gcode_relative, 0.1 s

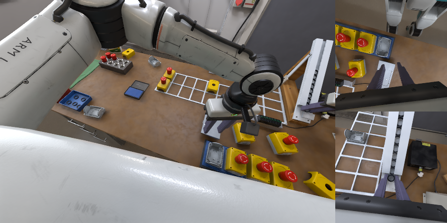R 599 -612 76, 44 -8 -89, -16 -99 1, 25. L 348 -119 142, 0 0 -100, -25 97 0, 44. Base. Head 13 57. Camera 139 15 545, 53 12 -84, 22 -98 0

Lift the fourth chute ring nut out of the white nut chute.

T1 G91 G1 X-3.0 Y0.5 Z5.7 A0.0 B-0.3 C0.0 S15.0
